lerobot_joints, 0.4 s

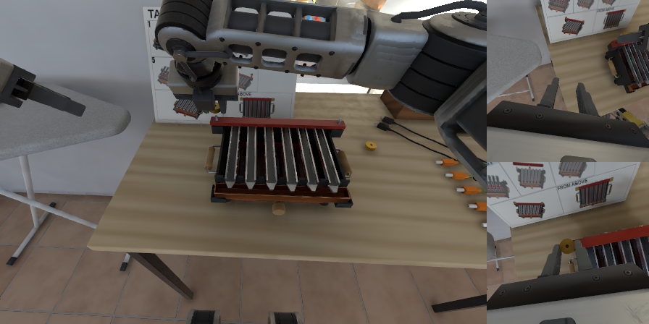R joints 93 1 -86 85 -117 91 84, 501 72 149, 50 -1 -87, -2 -100 0, 27. L joints 111 88 -92 124 -83 70 9, 414 303 209, 50 -29 -82, -50 -87 0, 34. Torso joints 358. Base. Head 1 49. Camera 118 2 408, 66 1 -75, 2 -100 0
{"right_j1.pos": 92.9, "right_j2.pos": 1.5, "right_j3.pos": -86.2, "right_j4.pos": 85.4, "right_j5.pos": -117.2, "right_j6.pos": 91.1, "right_j7.pos": 84.0, "right_grip.pos": 24, "left_j1.pos": 110.5, "left_j2.pos": 87.6, "left_j3.pos": -91.7, "left_j4.pos": 124.3, "left_j5.pos": -83.3, "left_j6.pos": 70.4, "left_j7.pos": 8.5, "left_grip.pos": 31, "t1.pos": 357.9, "forward.pos": 0.0, "left.pos": 0.0, "turn_left.pos": 0.0, "pan.pos": 1.2, "tilt.pos": 48.9}

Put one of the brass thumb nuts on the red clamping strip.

{"right_j1.pos": 92.5, "right_j2.pos": 1.5, "right_j3.pos": -86.5, "right_j4.pos": 85.4, "right_j5.pos": -117.6, "right_j6.pos": 90.6, "right_j7.pos": 84.1, "right_grip.pos": 15, "left_j1.pos": 110.5, "left_j2.pos": 87.6, "left_j3.pos": -91.7, "left_j4.pos": 124.3, "left_j5.pos": -83.3, "left_j6.pos": 70.4, "left_j7.pos": 8.5, "left_grip.pos": 31, "t1.pos": 357.9, "forward.pos": 0.0, "left.pos": 0.0, "turn_left.pos": 0.0, "pan.pos": 1.2, "tilt.pos": 48.8}
